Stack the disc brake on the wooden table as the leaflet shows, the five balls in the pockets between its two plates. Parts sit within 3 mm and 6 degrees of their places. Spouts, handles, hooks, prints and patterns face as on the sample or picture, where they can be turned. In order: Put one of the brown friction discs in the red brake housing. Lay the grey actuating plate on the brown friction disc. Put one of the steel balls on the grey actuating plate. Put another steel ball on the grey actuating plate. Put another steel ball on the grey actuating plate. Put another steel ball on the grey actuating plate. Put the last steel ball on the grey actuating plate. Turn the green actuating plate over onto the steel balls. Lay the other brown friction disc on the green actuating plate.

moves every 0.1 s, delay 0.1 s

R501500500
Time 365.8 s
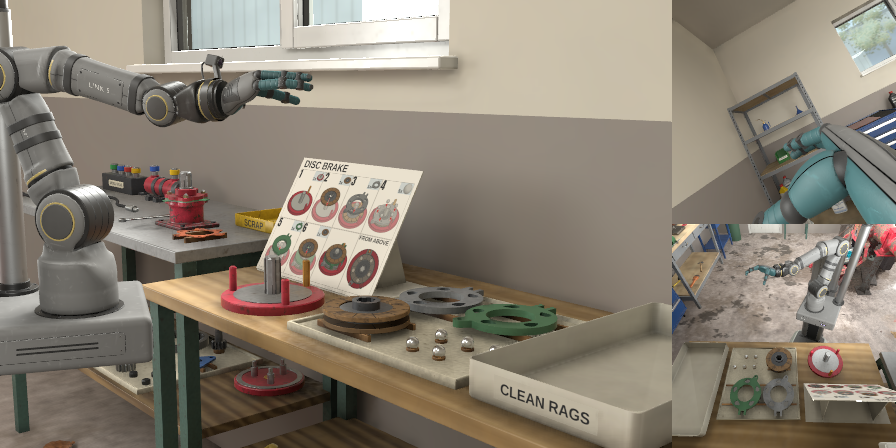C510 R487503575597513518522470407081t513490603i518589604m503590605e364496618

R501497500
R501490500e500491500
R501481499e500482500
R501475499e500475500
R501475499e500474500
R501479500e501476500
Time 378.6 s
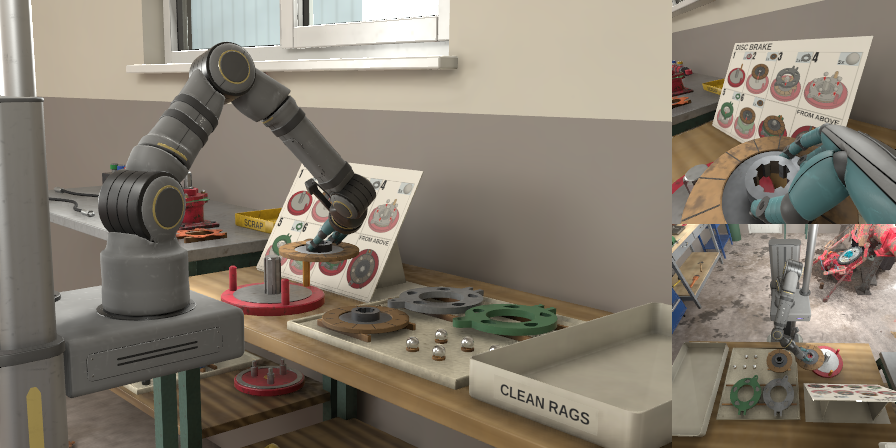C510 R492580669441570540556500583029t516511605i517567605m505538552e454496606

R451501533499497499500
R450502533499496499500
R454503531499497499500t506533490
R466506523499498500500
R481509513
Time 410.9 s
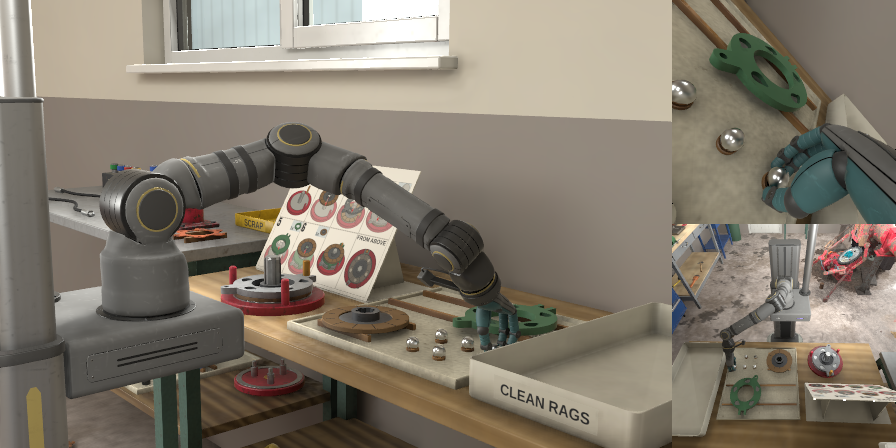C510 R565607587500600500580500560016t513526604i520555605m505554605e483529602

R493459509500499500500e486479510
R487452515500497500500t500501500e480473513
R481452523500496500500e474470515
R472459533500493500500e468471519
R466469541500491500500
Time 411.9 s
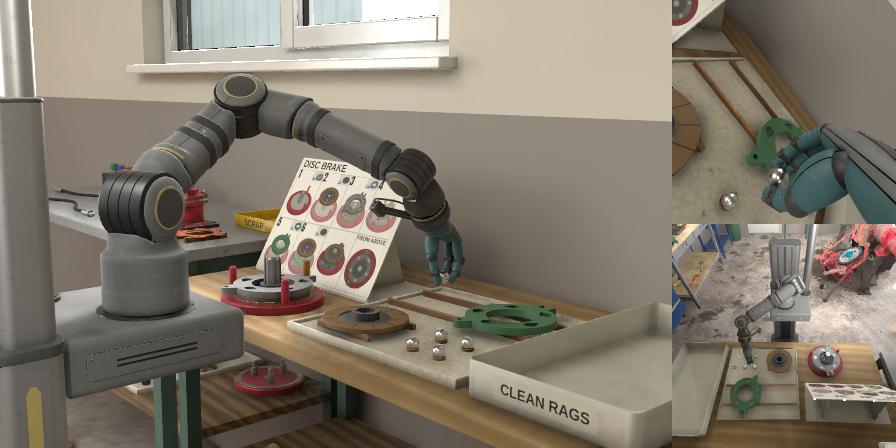C510 R544582612501600500567500574017t512525604i520555605m505554605e459509615

R455498554500486501500e461490511
R455498554500486501500e463490507
R455498554501486501500e464491505
R455497554501487500500e465493503
R455497554500487500500
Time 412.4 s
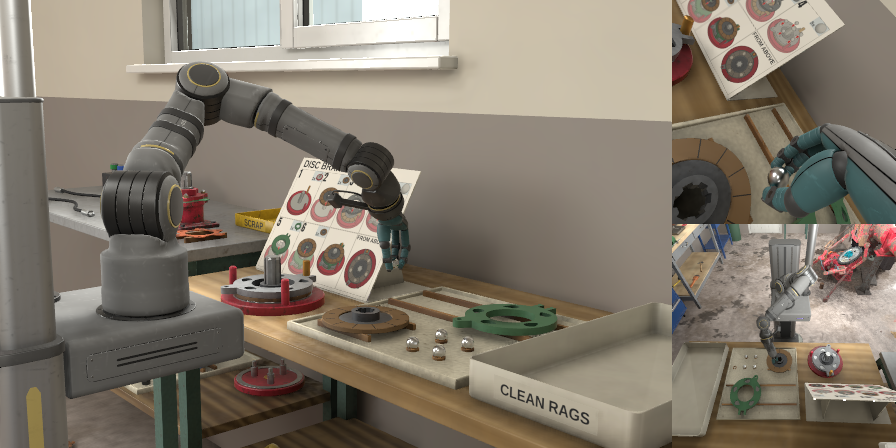C510 R524582636500600500550500586017t512525604i520555605m505554605e442504619

R455497554500486501500
R456498554500486501500
R456497554501486501500e475500502
R456497554501486500500e476503503
R455497553500486500500m500499499e478505504
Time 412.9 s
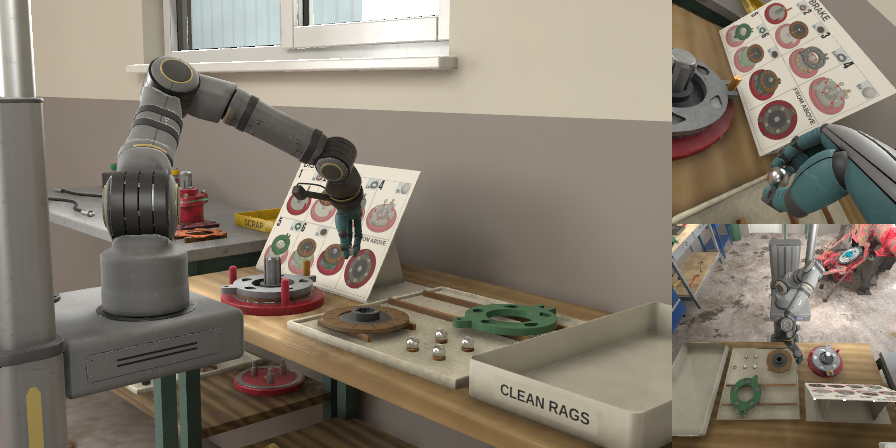C510 R505581660500600500532500595017t512525604i520555605m505554605e429502620

R455498553500487500500e481506504
R455498554500487500500e484508505
R456498554501487500500e486510506
R456498554501486500500e489512507
R458500551501487501500e492515509
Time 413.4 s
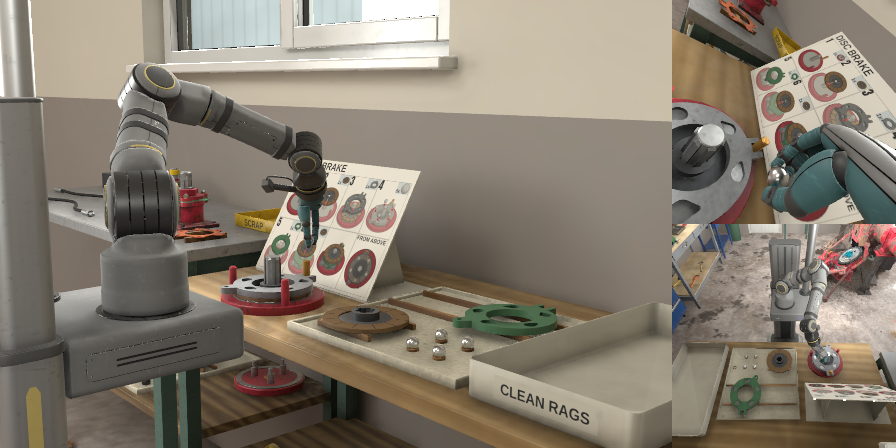C510 R485580684501600500512500599016t512525604i520555605m505553605e421505622

R464512542500489501500
R474525531500492500500
R485535518500495500500
R494538508
R499535501
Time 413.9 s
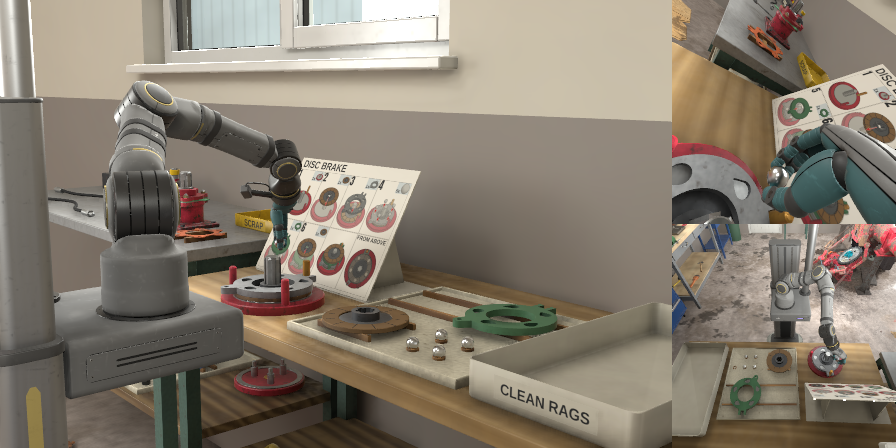C510 R470587701501600499496501600016t512525604i520555605m505553605e419513627

R501528499
R501521499501500500500m500500501
R501515499
hold
R500503499
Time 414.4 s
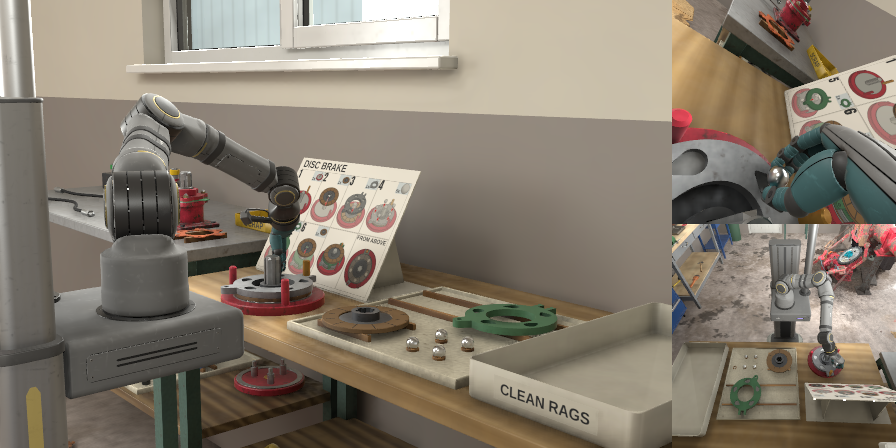C510 R470599702500600500496500600016t512525604i520555605m505554605e420518630

Rt501502500m500499499
hold
hold
hold
hold
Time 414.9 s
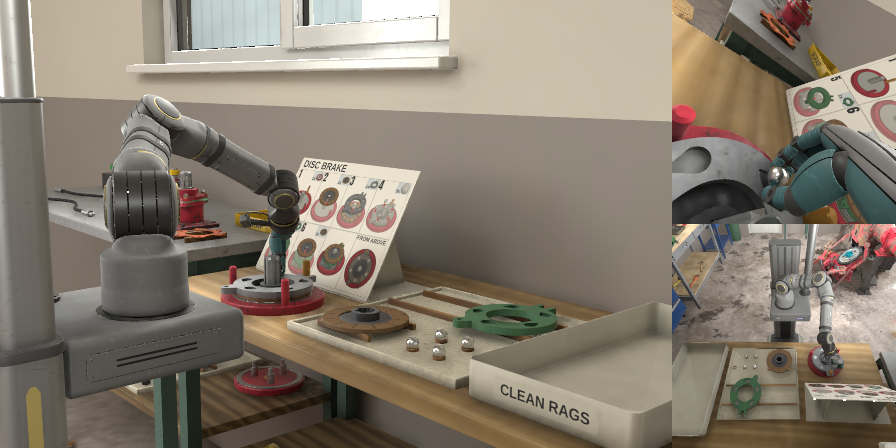C510 R470600702500600500496500600016t513526604i520555605m505553605e420519630

R502500499t500502499
hold
hold
hold
Rt500501500
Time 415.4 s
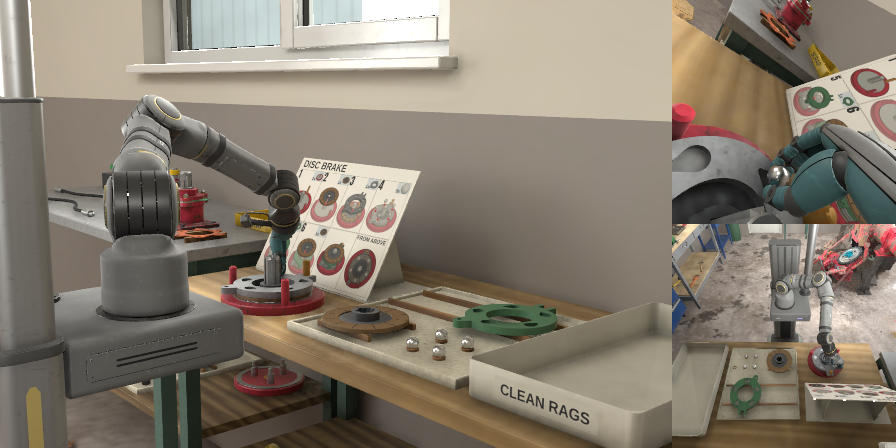C510 R470600702500600500496500600015t513527604i520555605m505553605e421519630

Rt500500501
Rt500499500i500501500m500501500
Rt500498500i500502500m500502500
Rt500497500i500503500m500503500
Rt500497500i500503500m500503500
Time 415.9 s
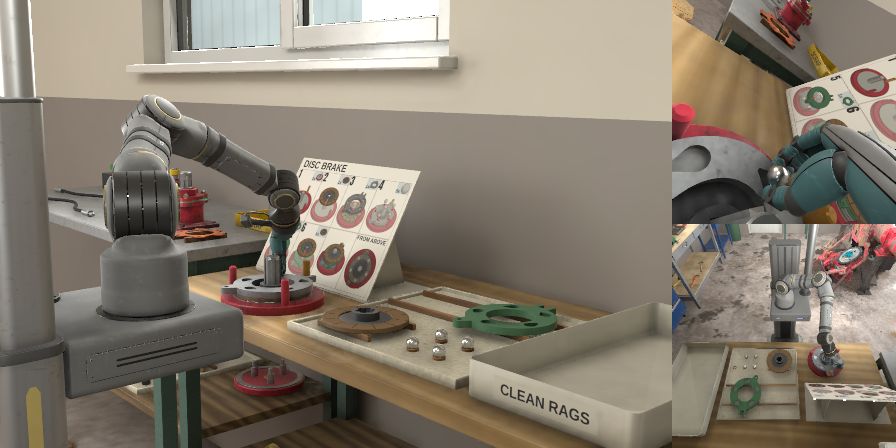C510 R470600702500600500496500600016t513526604i520556605m505554605e421519630

Rt500496500i500504500m500504500
Rt500496500i500502500
Ri500501500
Ri500499500
hold
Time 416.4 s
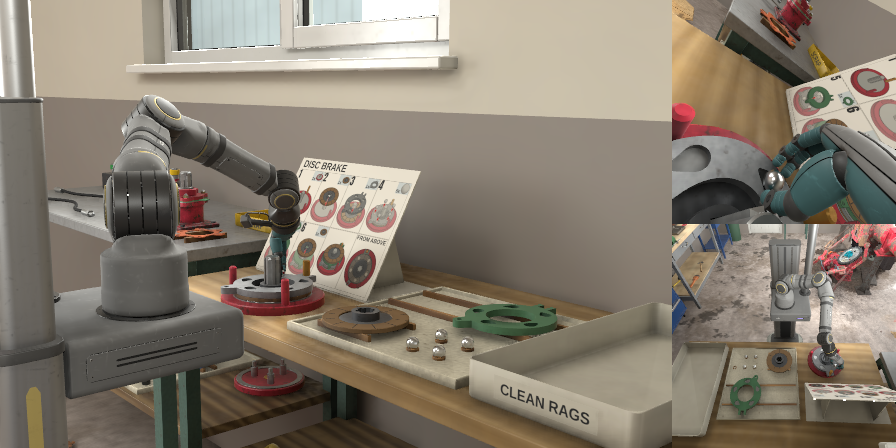C510 R470600702500600500496500600026t513521604i520560605m505559605e421519630

hold
R500492499
R500483499t500498500i500501500m500501500
R501468499m500502500
R503456496e494483490
R513453485500504500500
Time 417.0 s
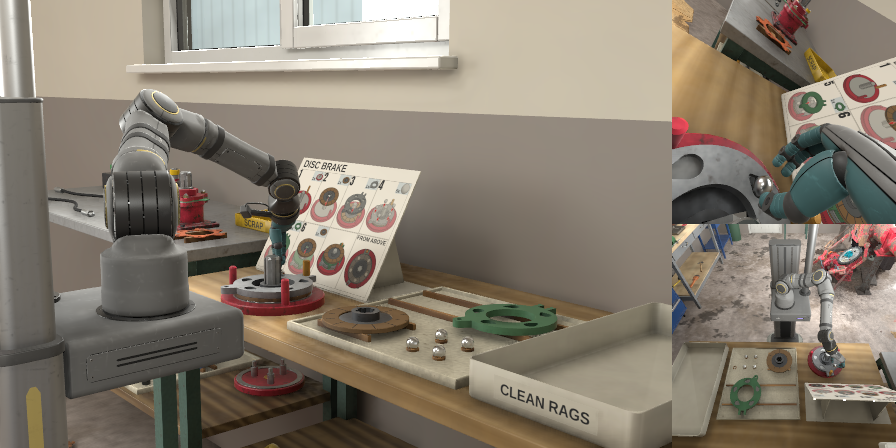C510 R470593702500600500496500600028t512519604i520560605m505560605e420516628

R523460471500507500500t500499500
R534477459500510500500
R541493451500512501500
R545503447499513501500
R545507446499513500500e513492496
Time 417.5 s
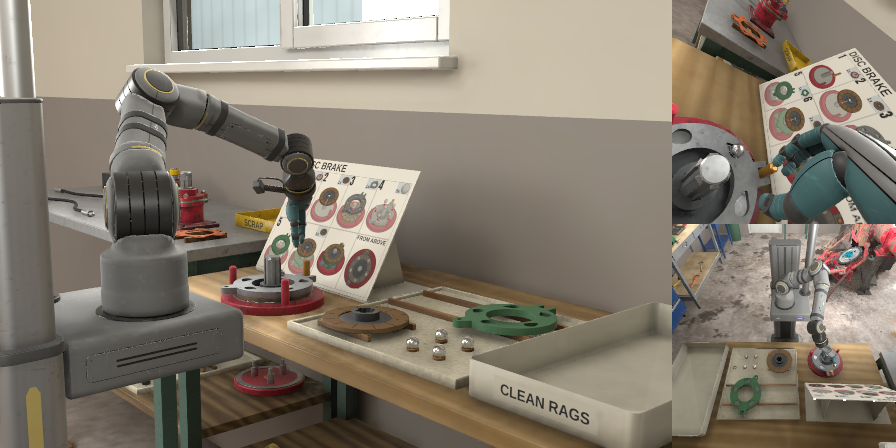C510 R482581687500600501508499600030t512518604i520560605m505560605e420507623

R545508446500513500500e515495498
R545508445500513500500e517497499
R545508445500513500500e521499500
R545507445499513500500
R545507446499513500500
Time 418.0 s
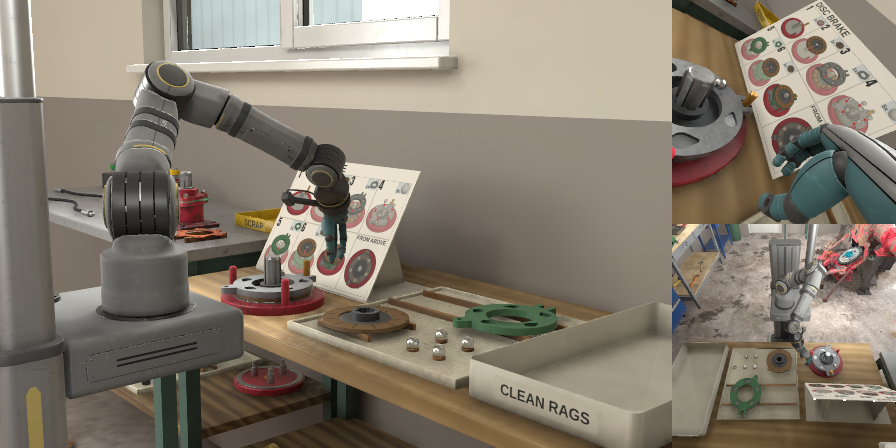C510 R502585663500600501528499596030t512518604i520560605m505560605e428504621

R545508446500514500500
R545508446500514500500e531507500
R545508446500513500500e532509500
R545507446499513500500e535511499
R545507446500513500500e537512496
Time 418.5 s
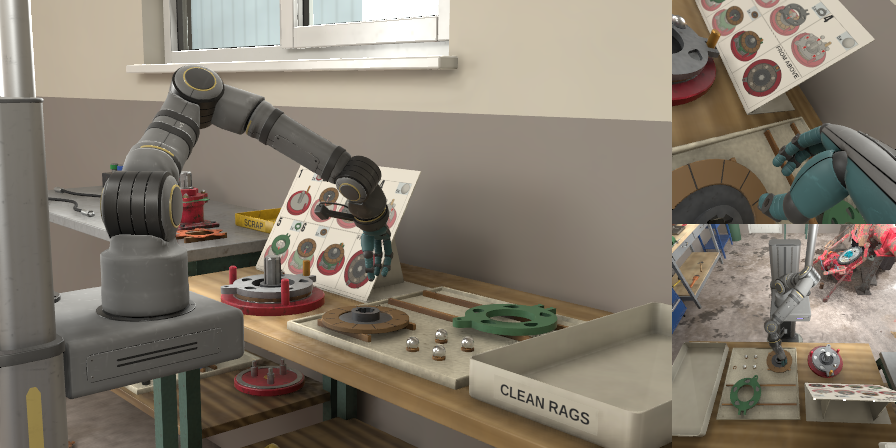C510 R521588640500600500546500589030t512518604i520560605m505560605e441506621

R545508446500513500500e538513494
R544508445500513499500e539514491
R545508446500513499500e539515488
R544507446499513499500e539517486
R542507449500513500500
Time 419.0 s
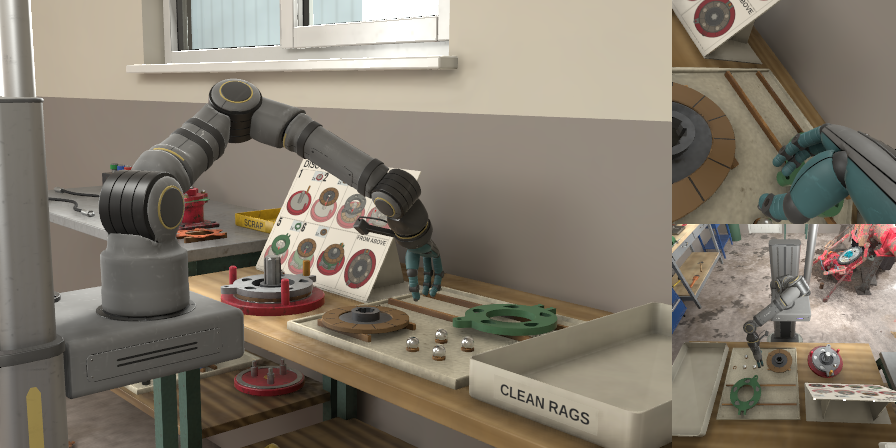C510 R541591616500600500563500578030t512518604i520560605m505560605e458512618

R538506454500512500500
R529505464500509500500
R520504475500506499500
R511502487
hold
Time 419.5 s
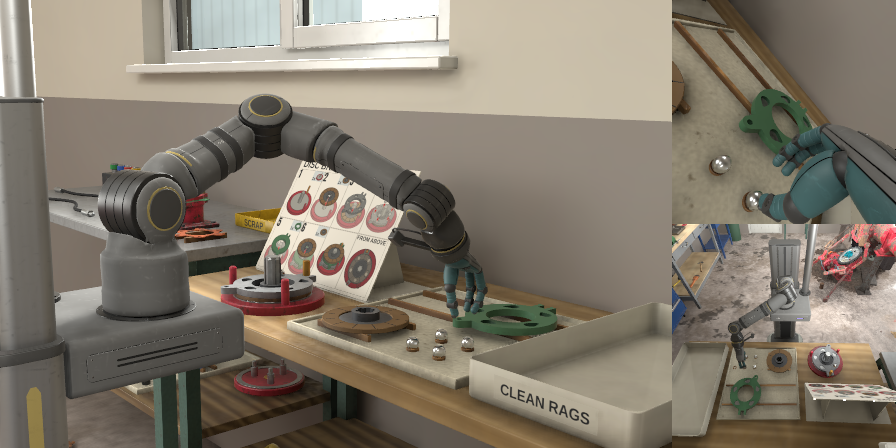C510 R554594600500600501573500568030t512518604i520560605m505560605e471518611

hold
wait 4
R499499501
hold
hold
R500500500
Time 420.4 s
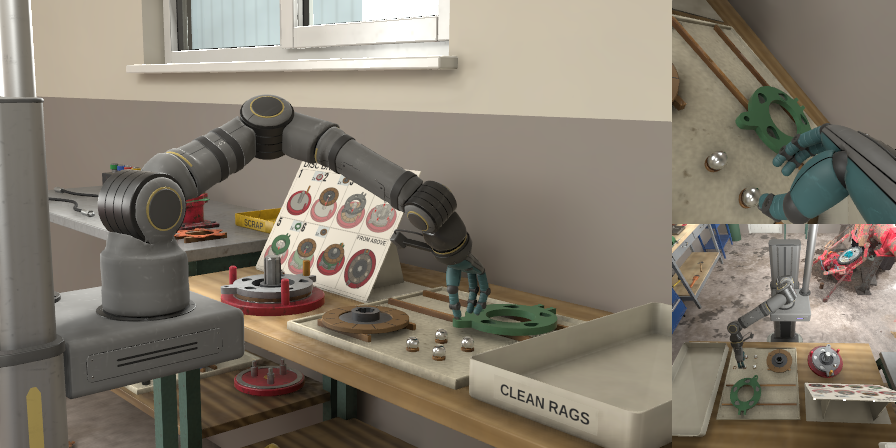C510 R555594600501600500574499568030t512518604i520560605m505560605e472518611

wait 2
R501504499
R501509499
R503519498499501501500
R503526497
R503528497e509518500
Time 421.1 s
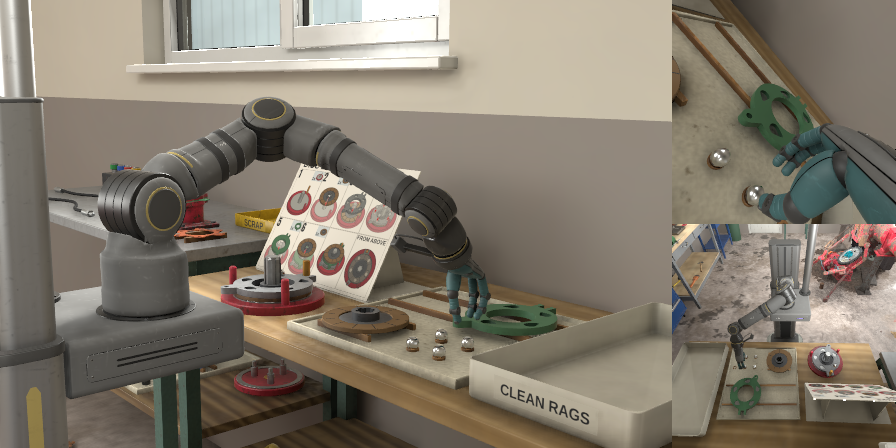C510 R555597599500600500574500568030t512518604i520560605m505560605e473520611

R502526498
R502520499
R501515499
hold
hold
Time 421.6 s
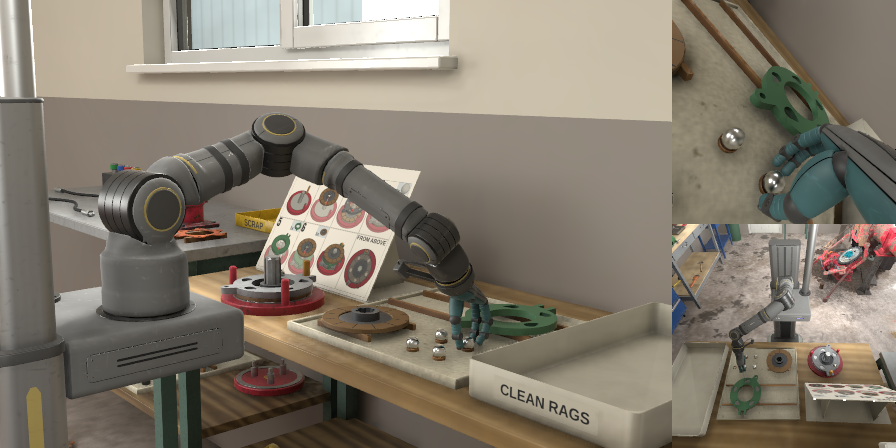C510 R556607598500600500574501567030t512518604i520560605m505560605e476526610

hold
R500500500
hold
Rt500502500i500497500m500498500
Rt500504500i500495500m500496500
hold
Rt500504500i500495500m500496500
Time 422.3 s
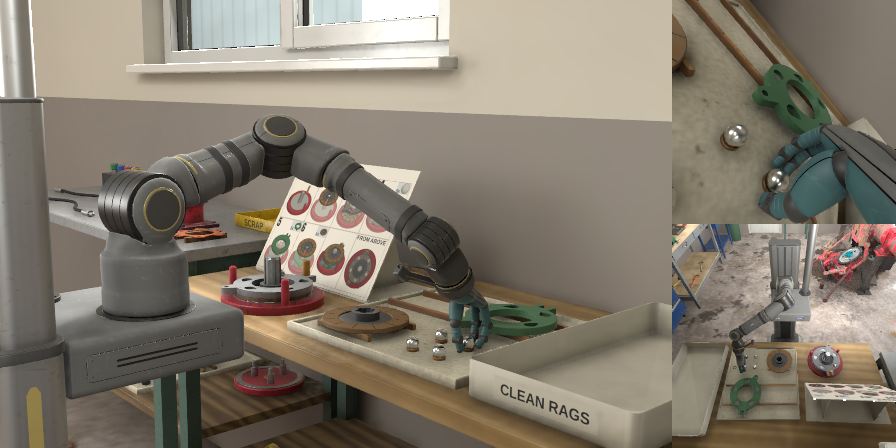C510 R556608598500600500574500567025t512520604i520557605m505558605e476526610

Rt500503500m500496500
Rt500503500
Rt500501500i499499500m500501500
hold
Rt500501500i500498500m501500500
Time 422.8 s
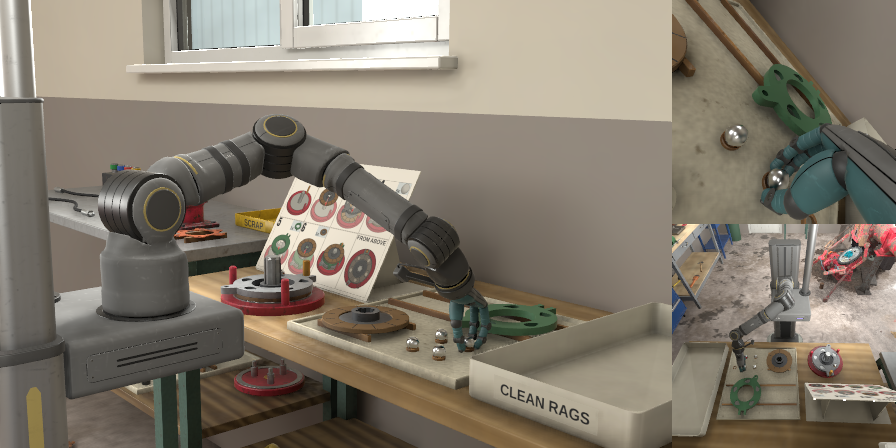C510 R556608598500600500574500567018t513523604i520554605m505555605e476526610

Rm500499500
hold
Rt500502500m500499500
hold
Rm500499500
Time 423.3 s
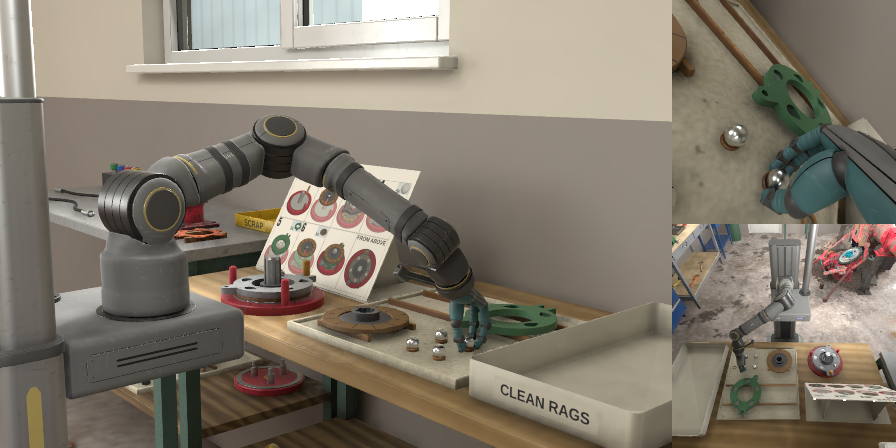C510 R556608598500600500574500567017t513523605i520553606m505554605e476526610

R500499500t500502499i499498499m500499500
R499494501
R498486502
R496473504t501502500i500499500
R493461506500499500500
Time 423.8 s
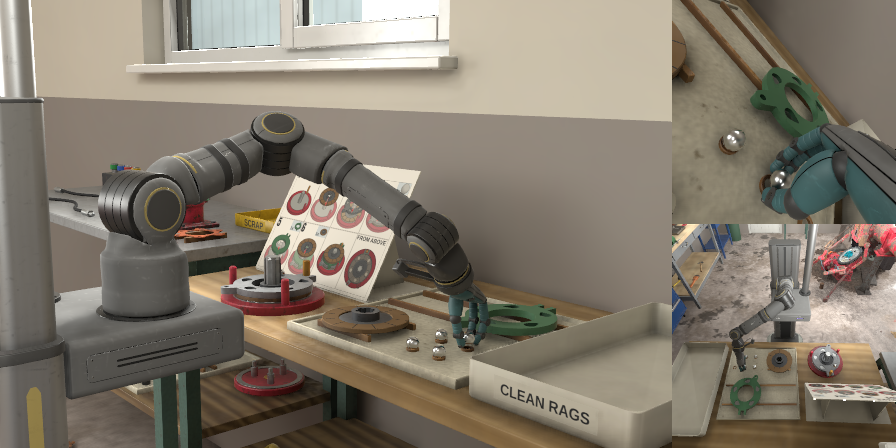C510 R555605599500600500574500567016t513524604i520552605m506554605e475525611

R487454511500498500500m500499500e478474508
R481452517500497500500t500501500
R473458525500494501500i500499500
R465467532500491501500
R458479538500489501500
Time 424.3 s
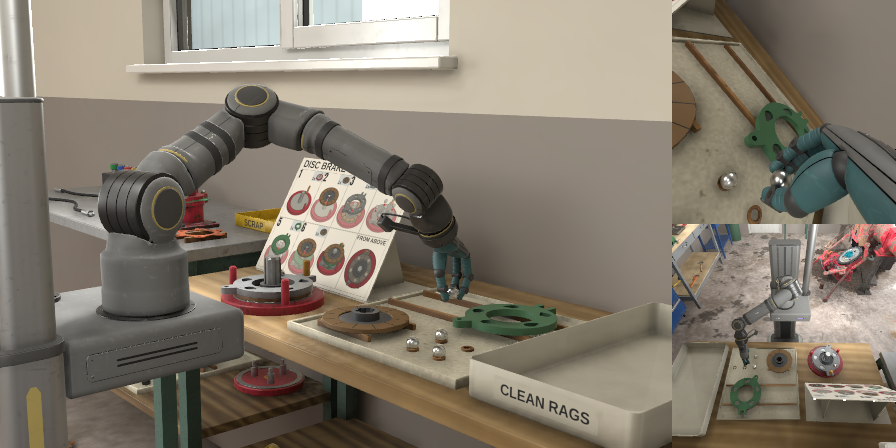C510 R548587606500600499571500571015t513525604i520551605m506554605e466514614

R454488542500487500500t499502500i500499500e458481512
R452494545500486500500m500498500e458484510
R451497546500486501500e458486508
R451497546500486501500i500499500e459487504
R450498545501486501500i500499500e460488502
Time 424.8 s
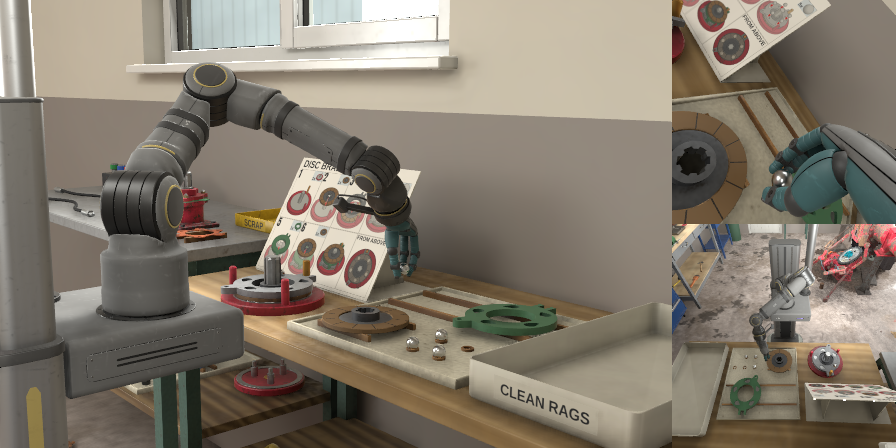C510 R527582625500600499556501583013t512526605i520550605m506553606e447505618

R451497545501486500500e461489499
R450498545500485500500e463490497
R451497546500485501500e465492496
R451497545500486501500e467494495
R451497545500486501500e469496495
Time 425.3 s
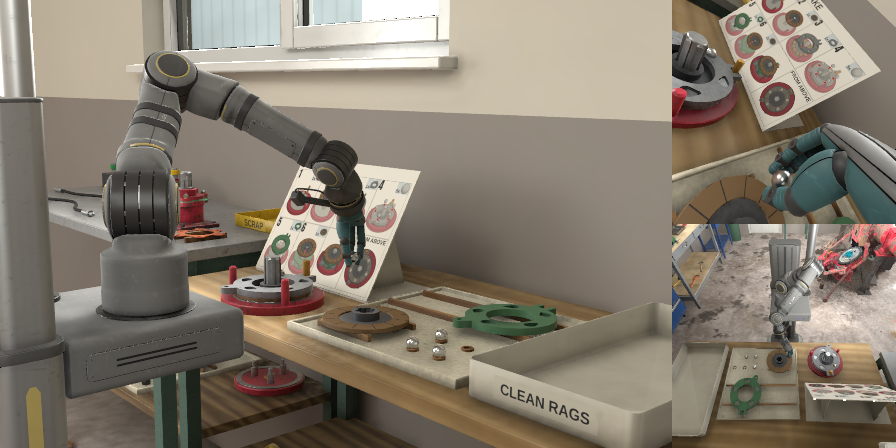C510 R505581645500600499536500593013t512526605i520550605m506552606e430500618

R451498545500486500500e471497494
R450498546501485500500e474499495
R451497546501486500500e476500495
R451497546501486501500e478502497
R451497545500486501500
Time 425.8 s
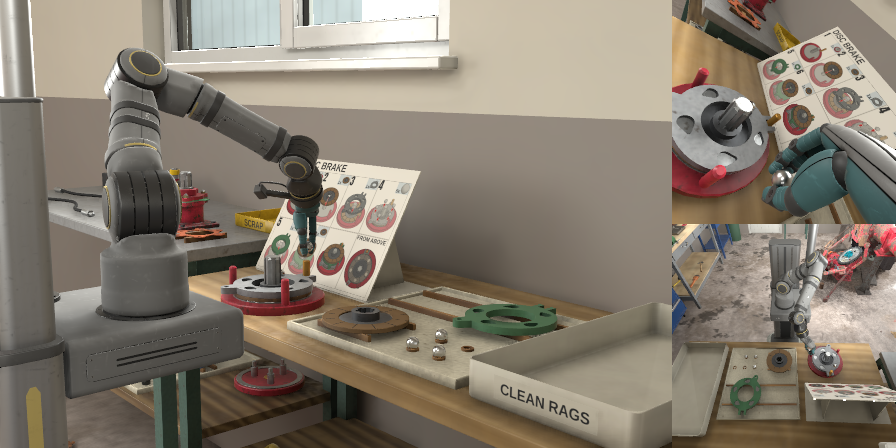C510 R483580665500600500516500599013t512526605i520550605m506552606e417499616

R451497545500485501500
R451498545500486500500t501501500
R452499545501486500500
R454503542501487500500e488513507
R464515533501489500500t500501500e491517511
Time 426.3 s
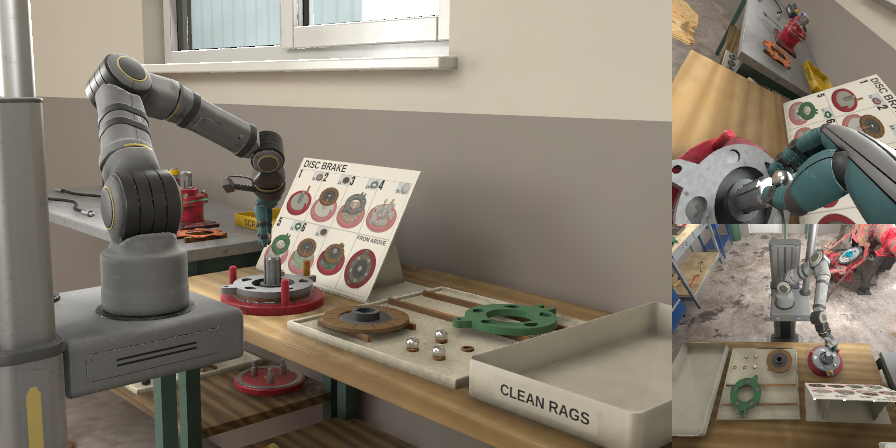C510 R462580685500600499494501600013t513526605i520550605m506552606e410501616

R475528522500493501500
R487536512500496501500
R496537505
R500532501
R501526499501500500500
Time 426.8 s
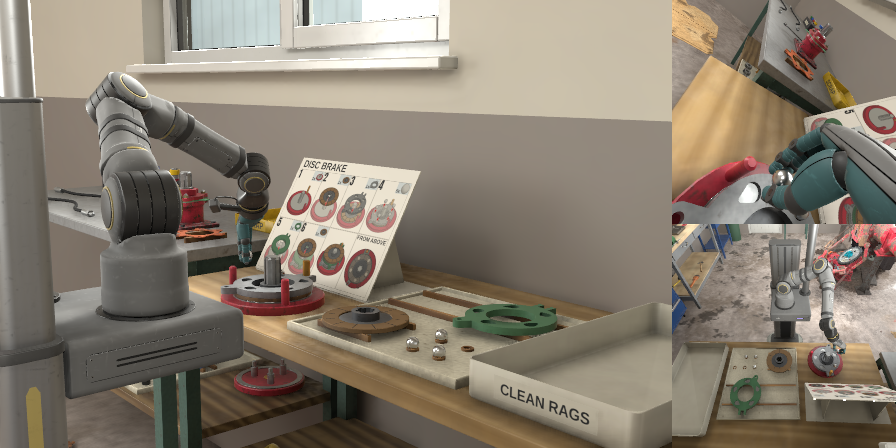C510 R453592693500600499485501599012t513526605i520550605m506552605e408509621

R501519499
R501514499
hold
R501503499
hold
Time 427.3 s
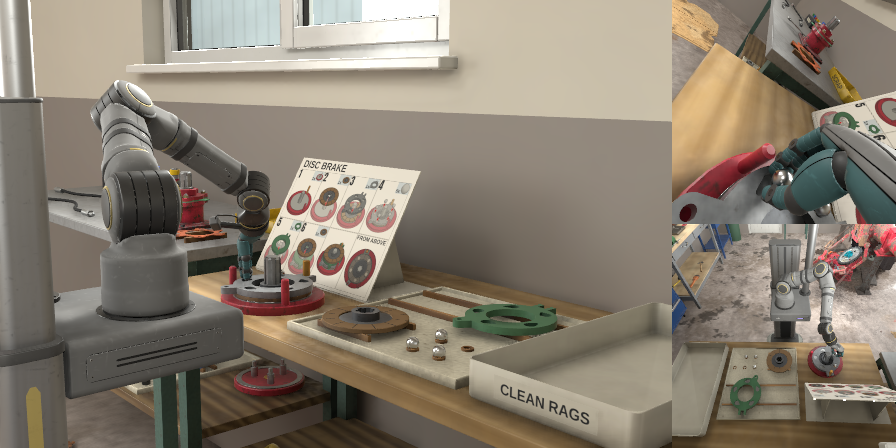C510 R453600693500600500485500599012t513526605i520550605m506552605e409512624

hold
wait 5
R501500499
Rm500499500
Rt500499500i500501500m500501500
Rt500498500i500502500m500502500
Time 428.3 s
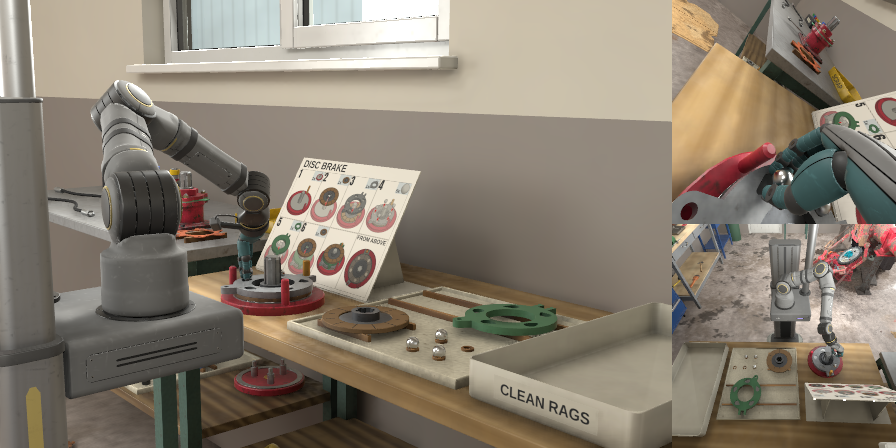C510 R453600693500600500485500599012t513526605i520550605m506552606e409512624

R501500500t500497500i500503500m500503500
Rt500496500i500504500m500504500
Rt500491500i500508500m500508500
Rm500508500
Rt500493500m500507500
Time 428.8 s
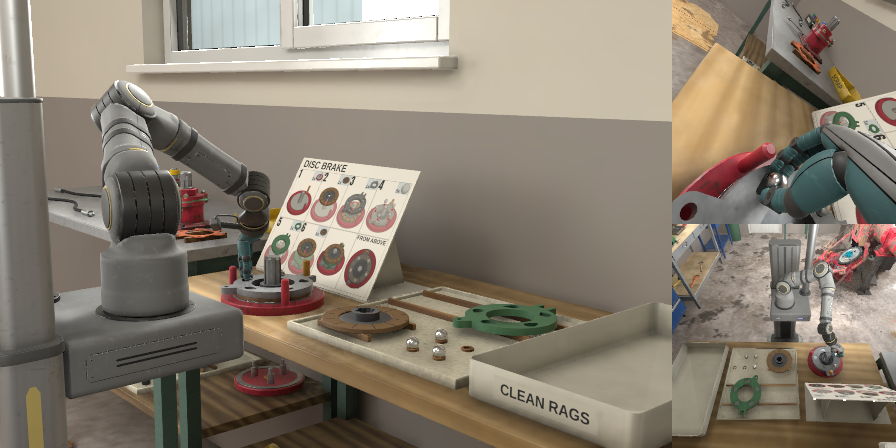C510 R453600693500600500485500599021t513522605i520555605m506557605e409512624

hold
hold
hold
Rt500501500m500499500
Rt500504500i500499500
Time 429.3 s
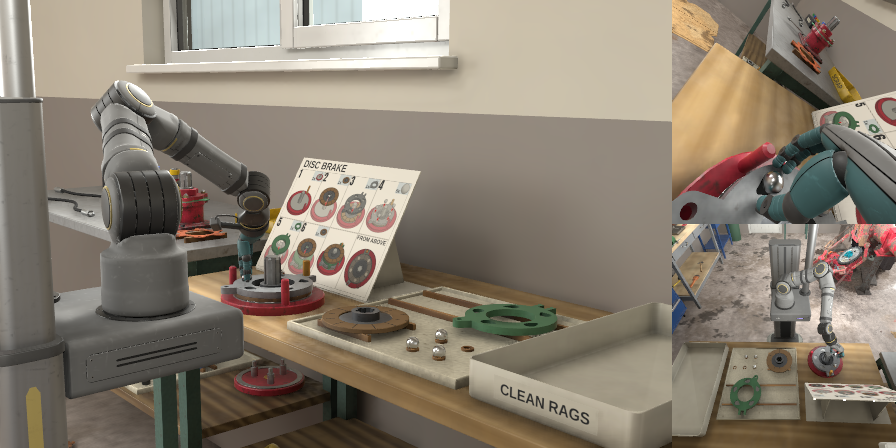C510 R453600693500600500485500599033t513516605i520559605m506563605e409512624

hold
hold
R501494499t500503500m500499500
R501486499t500499500i500502500m500498500e496495496
R501471499e495489491
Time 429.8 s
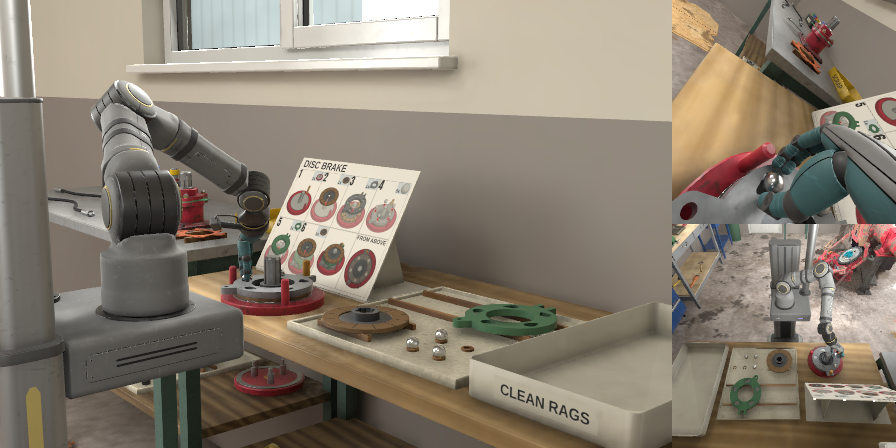C510 R453599693500600500485500599028t513519605i520558605m506562605e409512624

R503459498m500499500
R512454490500503500500
R522457480500506500500
R535473469500509500500
R543490462500512500500e510487493
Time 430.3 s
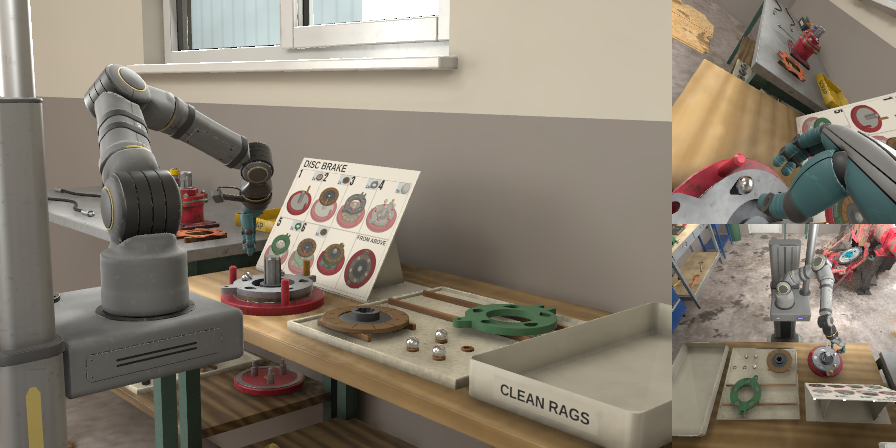C510 R456584690500600500488500599030t513518605i520560605m505561605e408505618

R549502457500513500500e513493499
R549507456500513500500e515496502
R550508455500513500500e518498503
R550508455499514500500e520499504
R550508455499514500500e523501505
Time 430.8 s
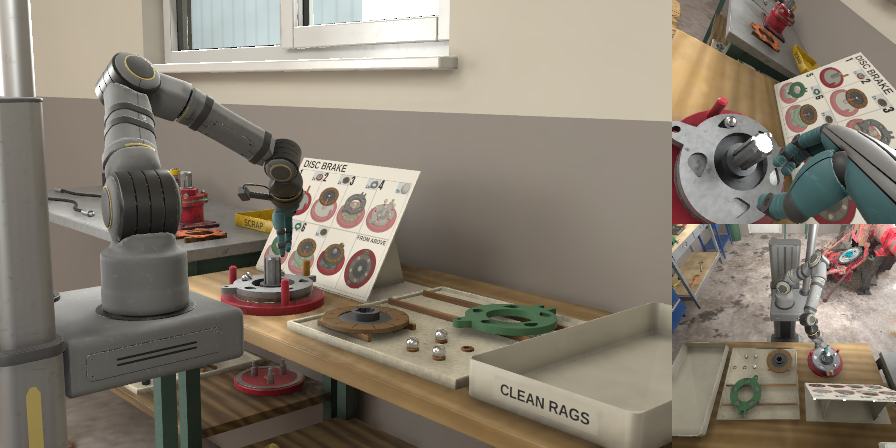C510 R476583672500600501507499600030t513518605i520560605m505561605e414501617

R549508455499514500500e525502507
R549508455500513500500e527504508
R549507455500513500500e530506508
R550508456500513500500e532508507
R550508456500514500500e534510506
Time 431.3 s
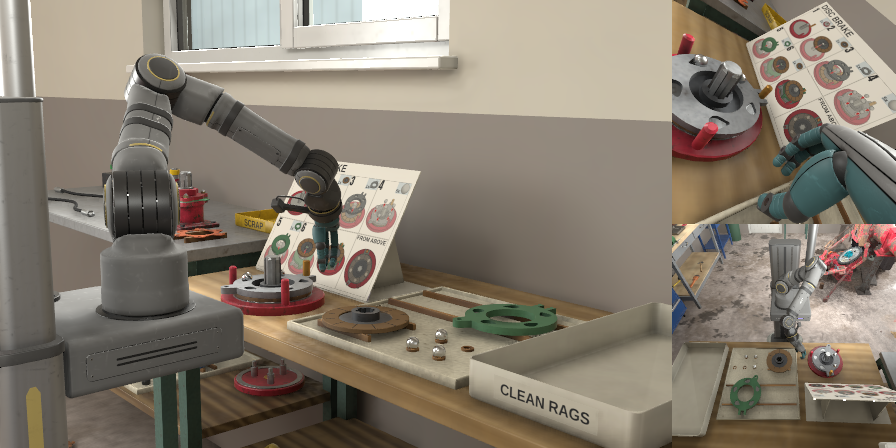C510 R498586653500600500527500596030t513518605i520560605m505561605e426502619

R550508456500513500500e536511505
R549508455500513500500e538512503
R549507455500513499500e539513501
R549508455499514499500e539515499
R549508456499514500500e540516496
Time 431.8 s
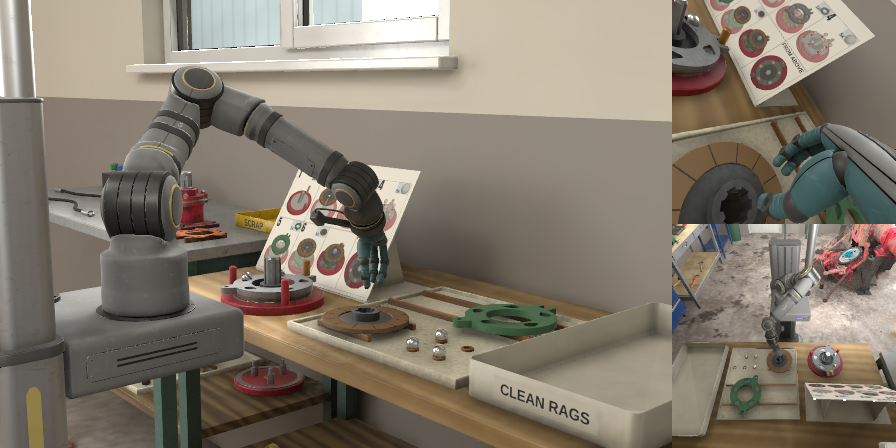C510 R519590634499600501546500589030t513518605i520560605m505561605e442507621

R549508457500514500500e541517493
R546507459500513500500e539517491
R540506463500511499500e534516490
R530505471500508499500
R521503480500506499500
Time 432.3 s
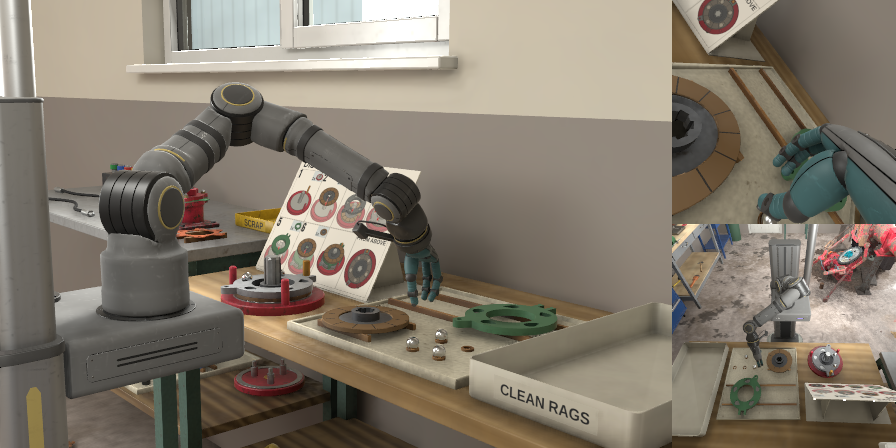C510 R539593616499600500562500578030t513518605i520560605m505561605e459514618

R511501490
hold
hold
hold
R501504500
R502509499
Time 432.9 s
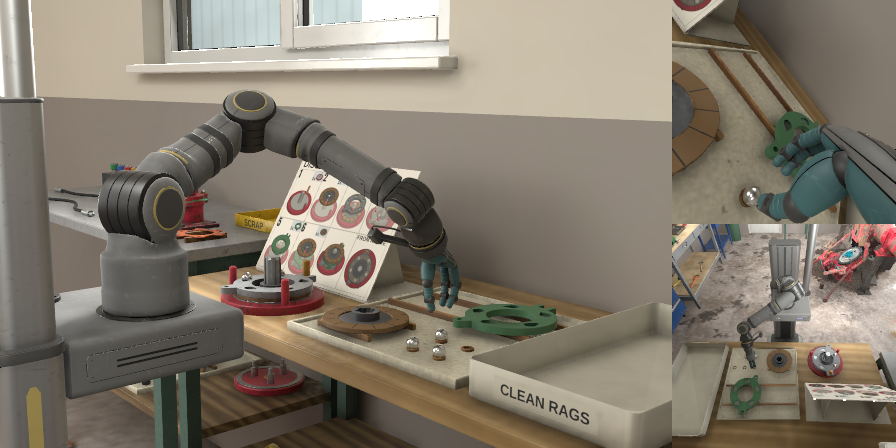C510 R545594611500600500566500575030t513518605i520560605m505561605e464516617

R503519498
R504526498
R503528498
R502526498
R501520499
